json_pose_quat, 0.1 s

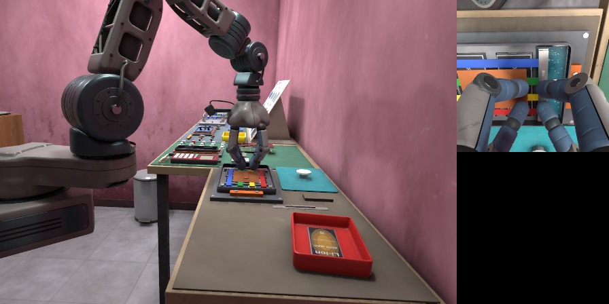R 529 -132 43, 2 -2 -100, 100 1 2, 21, tips 0 -20 158, 19 0 157, 0 20 157, -20 0 157. Base. Camera -26 -689 240, 64 74 -21, 76 -65 3
{"arm": {"position": [0.529, -0.132, 0.043], "rotation": [0.014, 0.702, 0.712, 0.002], "gripper": 0.021, "thumb": [0.000, -0.020, 0.158], "index": [0.019, 0.000, 0.157], "middle": [0.000, 0.020, 0.157], "ring": [-0.020, 0.000, 0.157]}, "base": [0.000, 0.000, 0.000]}

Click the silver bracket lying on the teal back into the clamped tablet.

{"arm": {"position": [0.528, -0.131, 0.037], "rotation": [0.011, 0.702, 0.712, 0.001], "gripper": 0.022, "index": [0.021, 0.000, 0.158], "ring": [-0.021, 0.000, 0.157]}}
